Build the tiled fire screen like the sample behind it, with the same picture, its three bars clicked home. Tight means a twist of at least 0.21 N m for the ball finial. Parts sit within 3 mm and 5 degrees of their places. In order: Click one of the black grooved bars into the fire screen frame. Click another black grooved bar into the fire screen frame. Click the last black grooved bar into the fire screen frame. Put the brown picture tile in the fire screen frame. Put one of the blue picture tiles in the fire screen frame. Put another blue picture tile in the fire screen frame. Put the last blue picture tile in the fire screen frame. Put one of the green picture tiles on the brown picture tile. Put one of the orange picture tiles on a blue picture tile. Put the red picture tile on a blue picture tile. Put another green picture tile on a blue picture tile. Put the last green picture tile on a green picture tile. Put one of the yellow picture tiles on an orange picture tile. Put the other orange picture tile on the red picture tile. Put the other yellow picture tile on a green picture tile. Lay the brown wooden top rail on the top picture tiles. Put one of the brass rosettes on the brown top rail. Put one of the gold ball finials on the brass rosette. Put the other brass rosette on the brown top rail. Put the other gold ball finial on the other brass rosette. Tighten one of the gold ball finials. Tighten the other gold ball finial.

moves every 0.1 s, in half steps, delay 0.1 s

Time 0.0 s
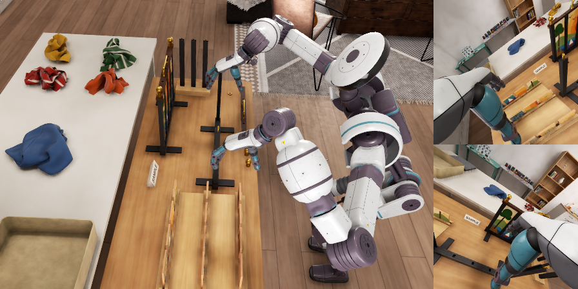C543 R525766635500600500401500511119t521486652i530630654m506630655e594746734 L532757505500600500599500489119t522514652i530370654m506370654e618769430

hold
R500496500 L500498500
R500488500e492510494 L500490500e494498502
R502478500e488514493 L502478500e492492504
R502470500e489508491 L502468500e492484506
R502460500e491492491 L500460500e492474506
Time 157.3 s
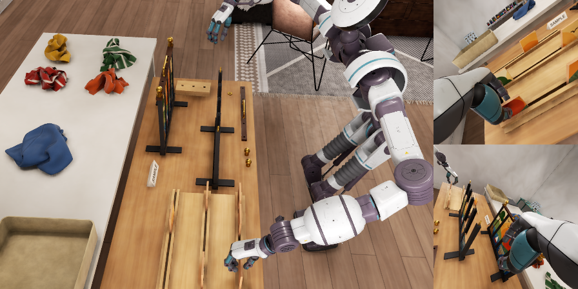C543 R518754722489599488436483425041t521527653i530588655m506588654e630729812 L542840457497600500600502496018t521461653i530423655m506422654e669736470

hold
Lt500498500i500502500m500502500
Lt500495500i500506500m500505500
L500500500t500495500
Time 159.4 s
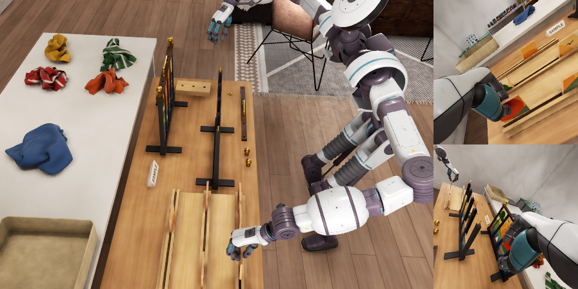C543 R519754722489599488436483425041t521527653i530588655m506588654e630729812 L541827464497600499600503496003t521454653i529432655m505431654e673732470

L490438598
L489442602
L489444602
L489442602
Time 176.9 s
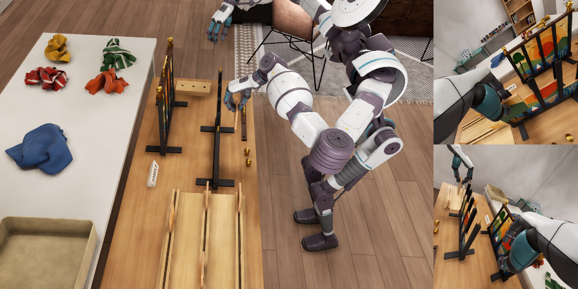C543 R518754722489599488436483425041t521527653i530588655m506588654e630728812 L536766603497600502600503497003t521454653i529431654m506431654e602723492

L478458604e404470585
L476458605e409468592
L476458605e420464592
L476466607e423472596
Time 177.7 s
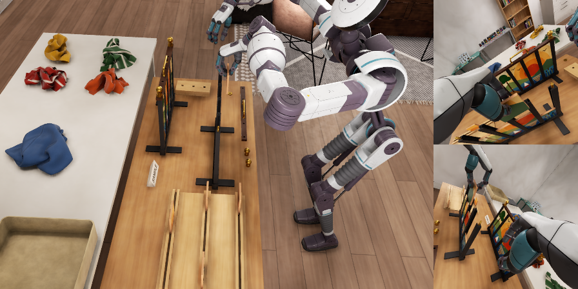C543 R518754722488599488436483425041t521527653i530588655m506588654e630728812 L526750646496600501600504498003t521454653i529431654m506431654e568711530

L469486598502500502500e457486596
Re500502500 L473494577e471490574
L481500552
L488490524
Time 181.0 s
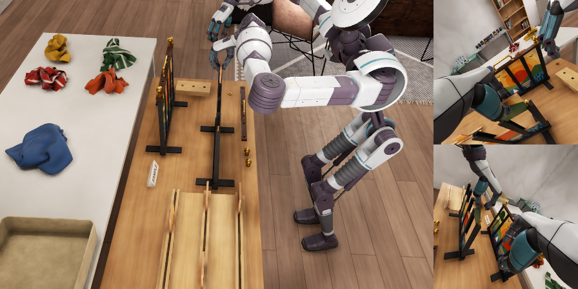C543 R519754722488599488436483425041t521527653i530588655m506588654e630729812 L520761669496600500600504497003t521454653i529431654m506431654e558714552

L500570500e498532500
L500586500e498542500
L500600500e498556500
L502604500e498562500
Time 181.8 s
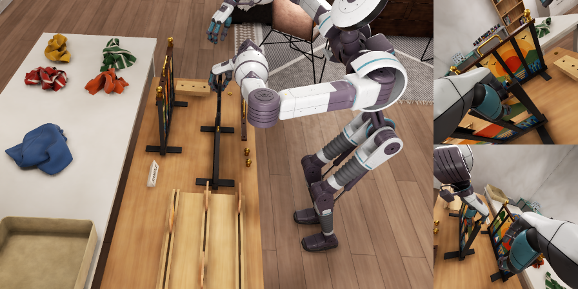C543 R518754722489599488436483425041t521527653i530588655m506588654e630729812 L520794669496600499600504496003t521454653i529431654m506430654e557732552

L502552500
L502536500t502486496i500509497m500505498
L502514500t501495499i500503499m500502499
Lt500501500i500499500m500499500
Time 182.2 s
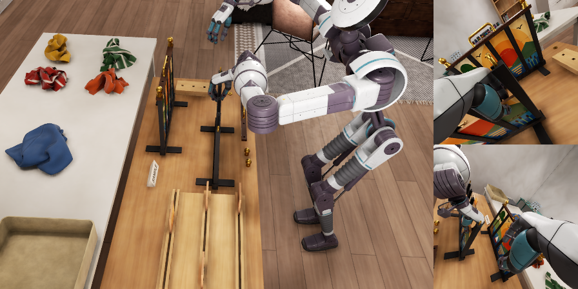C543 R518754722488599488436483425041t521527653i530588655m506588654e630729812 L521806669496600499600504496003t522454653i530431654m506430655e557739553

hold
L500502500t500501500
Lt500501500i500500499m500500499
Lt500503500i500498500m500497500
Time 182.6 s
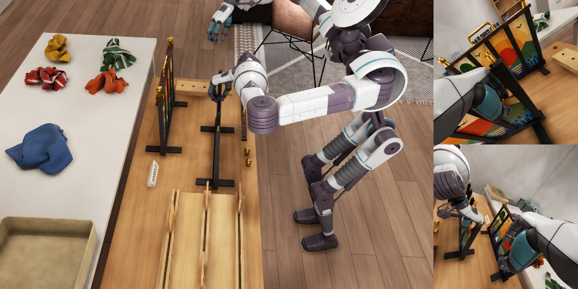C543 R519754722488599488436483425041t521527653i530588655m506588654e630729812 L521807669496600500600504496006t521455653i530429655m506429655e557739553

Lt500505500i500496500m500495500
Lt500503500m500496500
hold
hold
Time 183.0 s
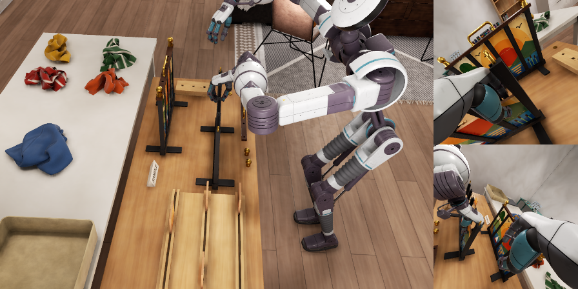C543 R519754722489599488436483425041t521527653i530588655m506588654e630729812 L521807669496600500600504496014t521459653i530425655m506424655e557739553

hold
L500478500t500504500i500497500m500497500
L500456500t500505500i500495500m500496500
L504444501e498466498
L512452500e498466498
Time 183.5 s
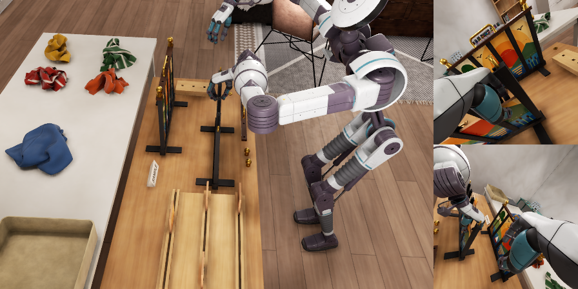C543 R518754722489599488436483425041t521527653i530588655m506588654e630729812 L521803669496600500600504496020t521462653i530422655m506421654e557738553

L536462500e500478498
L563472498e501488496
L584480494e501490492
L592488485e503496492
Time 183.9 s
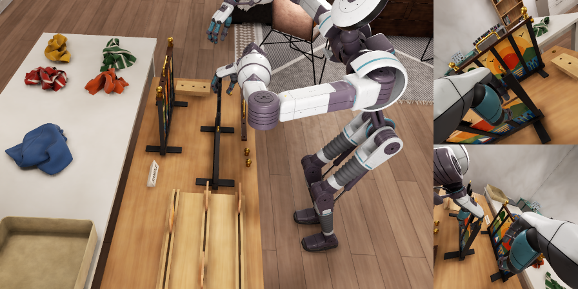C543 R518754722488599488436483425041t521527653i530588655m506588654e630729812 L527795669496600500600504496024t521464653i530420655m506420654e557733552

L594494471e508500479
L592502457e512502466
L578510444e516506452
L559512437e523508447
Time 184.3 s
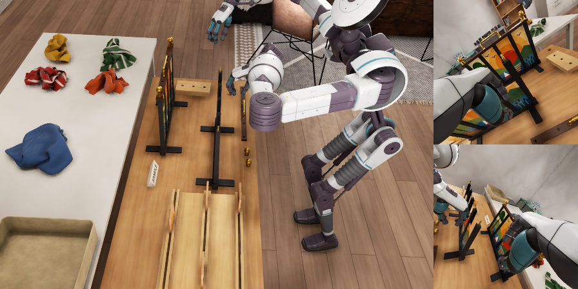C543 R519754722489599488436483425041t521527653i530588655m506588654e630729812 L546793664495600500600505496024t521464653i530420655m506420654e559733548

L536516417e538506419
L523520398e555504392
L511524384e571504378
L502522383e584504374
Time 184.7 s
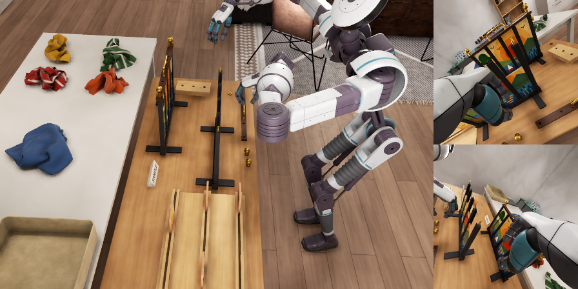C543 R518754722488599488436483425041t521527653i530588655m506588654e630729812 L555796648496600500600504496024t521464653i530420655m506420654e566734532

L491522383e594498376
L487522384e603500382
L483524384e610500391
L481522383e617498398
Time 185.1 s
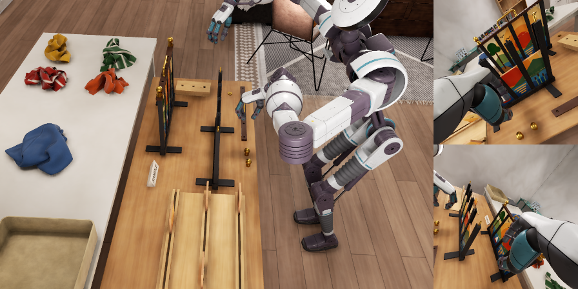C543 R519754722488599488436483425041t521527653i530588655m506588654e630729812 L554800624496600500600504496024t521464653i530420655m506420654e584734508

L479524383e619496409
L477520385e619494419
L477522387e618494429
L475522386
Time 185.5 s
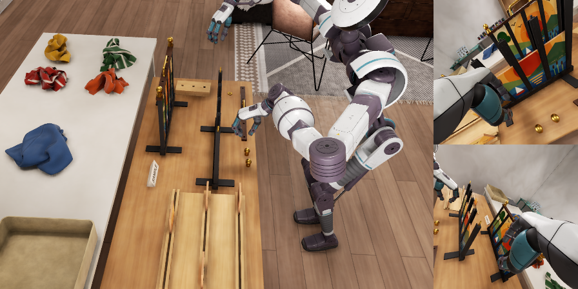C543 R519754722488599488436483425041t521527653i530588655m506588654e630729812 L549805601496600500600504496024t521464653i530420655m506420654e607734489

L475522386
L473522386
L473520386e595490465
L471520386500500500500
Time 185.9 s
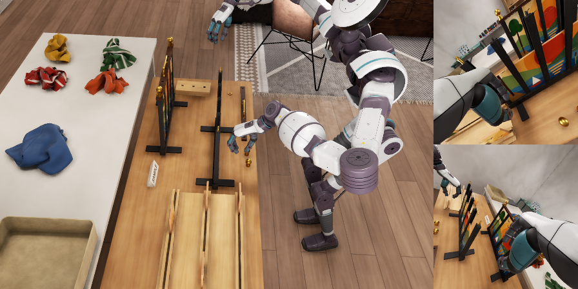C543 R519754722488599488436483425041t521527653i530588655m506588654e630729812 L544809578496600500600504496024t521464653i530420655m506420654e629734478

L471518386
L471520386
L469520385
L468520387
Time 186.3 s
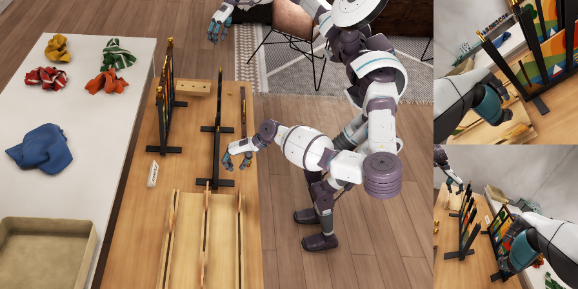C543 R519754722488599488436483425041t521527653i530588655m506588654e630729812 L538813555497600500600503496024t521464653i530420655m506420654e645732473

L466518387e540492493
L466518387
L466516387
L466518389
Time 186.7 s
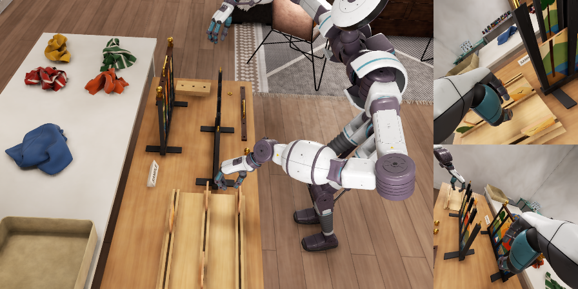C543 R519754722488599488436483425041t521527653i530588655m506588654e630729812 L531817532497600500600503496024t521464653i530420655m506420654e653731471

L464516388
L464518386
L466520387500500500500e492496501
L464518388
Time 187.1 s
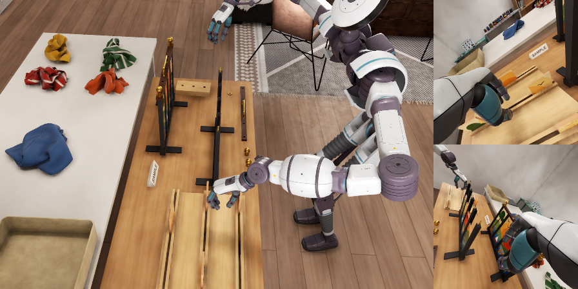C543 R519754722488599488436483425041t521527653i530588655m506588654e630729812 L524821510497600500600503496024t521464653i530420655m506420654e655732471

L462516388
L464518388
L464518388
L462516388
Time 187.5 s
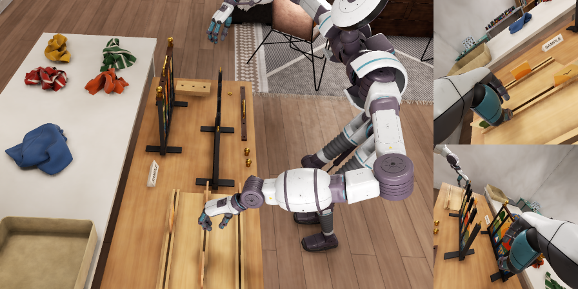C543 R519754722488599488436483425041t521527653i530588655m506588654e630729812 L517825487497600500600503496024t521464653i530420655m506420654e651732472

L464516390e456508509
L467514395e452506510
L473512418e460510509
L481510442
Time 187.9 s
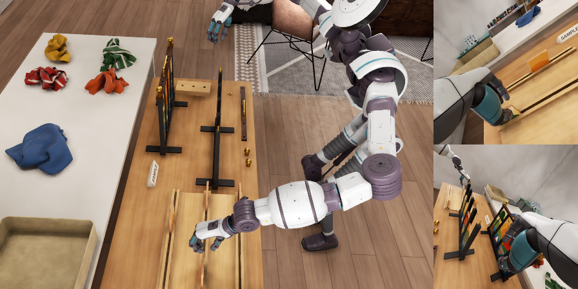C543 R519754722488599488436483425041t521527653i530588655m506588654e630729812 L509828465497600500600503496024t521464653i530420655m506420654e642734474

L491506470
hold
hold
hold
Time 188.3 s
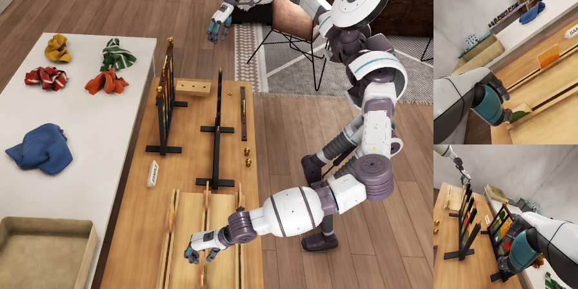C543 R518754722488599488436483425041t521527653i530588655m506588654e630729812 L506829457497600500600503496024t521464653i530420655m506420654e638736475

hold
hold
L500514500t500499500
L500530500t501494499i500503499m500501499
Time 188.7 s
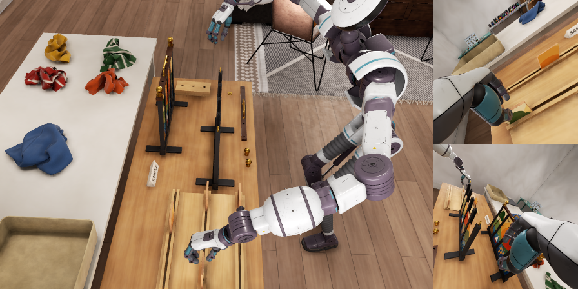C543 R518754722489599488436483425041t521527653i530588655m506588654e630729812 L506829457497600499600503496024t521464653i530420655m506420654e638736475

L502546500500498500500t500498500i500501500m500501500
L500548500t500498500i500501500
L500544500t501492498i500505499m500503499
L500532500t500501500i500501500m500501500
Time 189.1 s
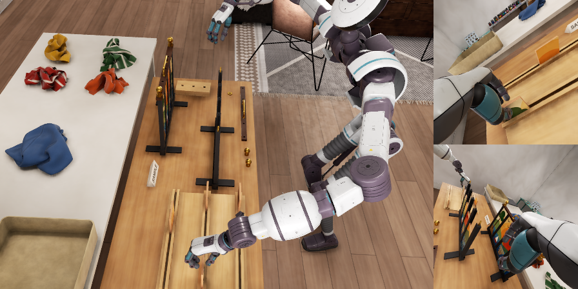C543 R518754722489599488436483425041t521527653i530588655m506588654e630729812 L507838457497600499600503497019t522461653i530421654m506421654e637739475

L500518500t500499500i500501500
Lt499505501i500498501m500500501
hold
Lt500501500i500501500m500501500
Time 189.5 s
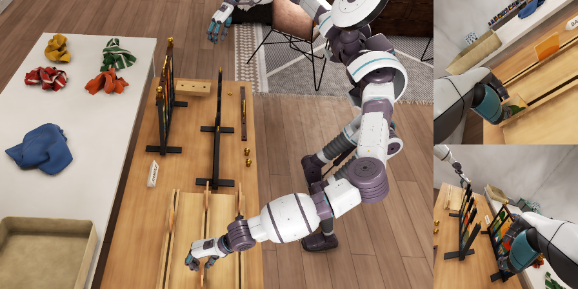C543 R519754722488599488436483425041t521527653i530588655m506588654e630729812 L507841457497600499600503497018t522460653i530422655m506422654e635741476

Lt500496500i500505500m500504500
Li500505500m500505500
Li500505500m500505500
Lt500497500i500505500m500505500
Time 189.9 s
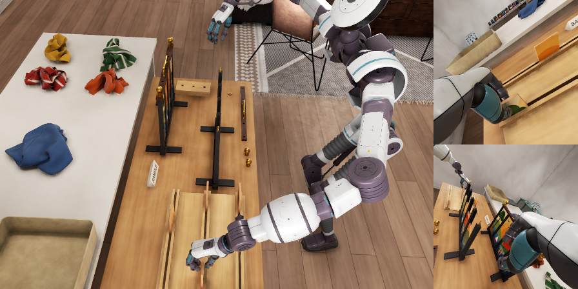C543 R519754722488599488436483425041t521527653i530588655m506588654e630729812 L507841457497600499600503497011t522458653i530427655m506426655e635741476

Lt500497500i500505500m500505500
Lt500497500i500505500m500505500
Lt500501500i500501500m500501500
Lt500493498i500505498m500502499
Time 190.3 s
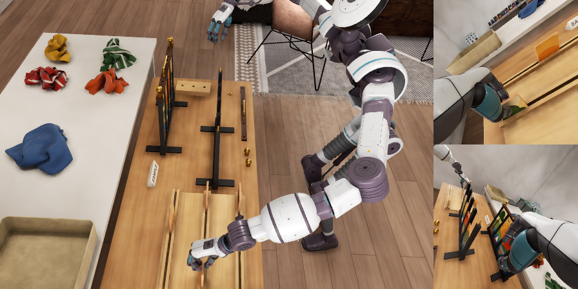C543 R519754722488599488436483425041t521527653i530588655m506588654e630729812 L507841457497600499600503497005t522457653i530431655m506431655e635741476

Lt501486495i500509496m500503497
Lt502481493i500512495m500505497
Lt502482494
Lm500506498
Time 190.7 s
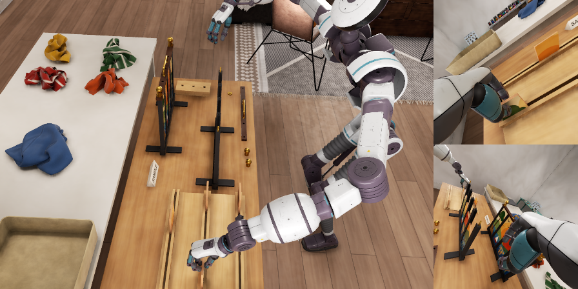C543 R518754722489599488436483425041t521527653i530588655m506588654e630729812 L507841457497600499600503497003t522455652i530432654m506431654e635741476

hold
hold
L500480500
L500458502
L502434512e520466491
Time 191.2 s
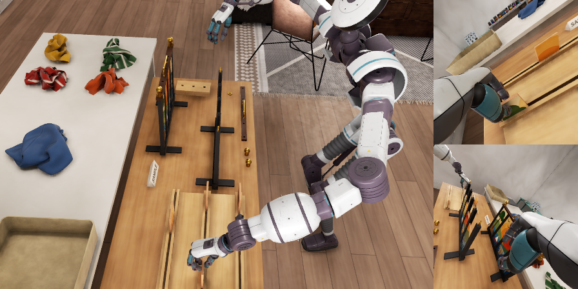C543 R518754722489599488436483425041t521527653i530588655m506588654e630729812 L507839457497600499600503497003t522455653i531432654m505431654e636740476

L505426529
L509418552500498500500
L512418571
L514420584
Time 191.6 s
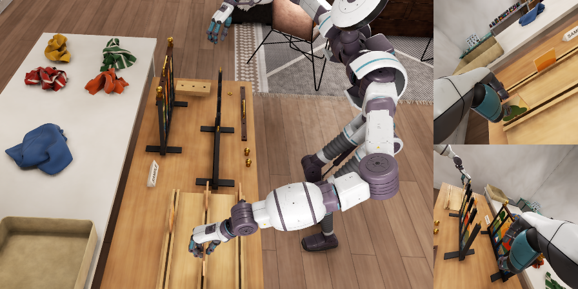C543 R518754722489599488436483425041t521527653i530588655m506588654e630729812 L508824465496600499600504498003t522455653i531432654m505431655e641734474

L518424588
L519428590
L519426592e529480495
L519426592e519482497
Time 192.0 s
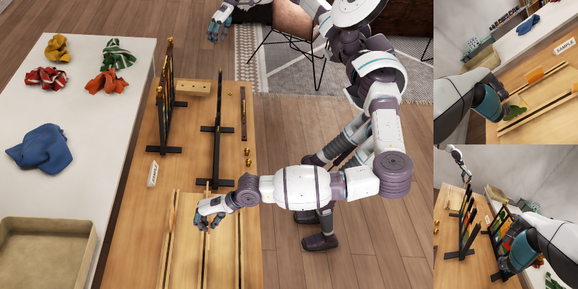C543 R518754722489599488436483425041t521527653i530588655m506588654e630729812 L511809482496600499600504498003t522455653i531432654m505431655e650730472

L519428592e519482497
L519430590
L519430590
L519428592
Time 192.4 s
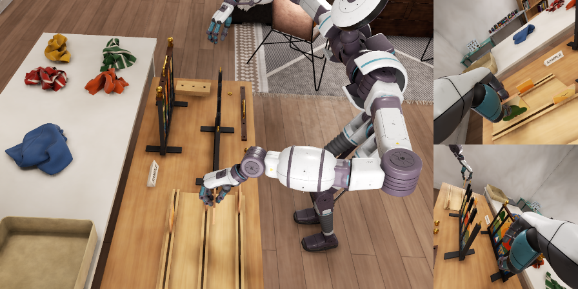C543 R519754722489599488436483425041t521527653i530588655m506588654e630729812 L515795500496600499600504498003t522455653i531432654m505431655e654726471

L519428592
L519426592
L519430592
L519430592e482478501
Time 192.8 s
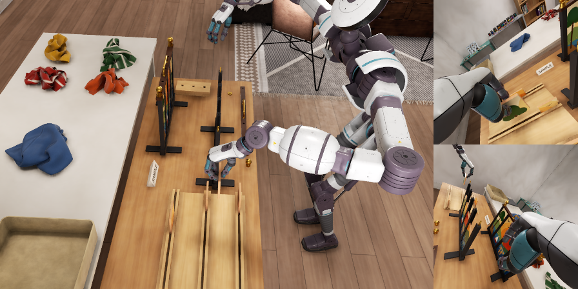C543 R519754722489599488436483425041t521527653i530588655m506588654e630729812 L519781519496600499600504498003t522455653i531432654m505431655e653724471

L519430592e475474504
L519430592e468472509
L517432594e458472511
L512434597e451470512
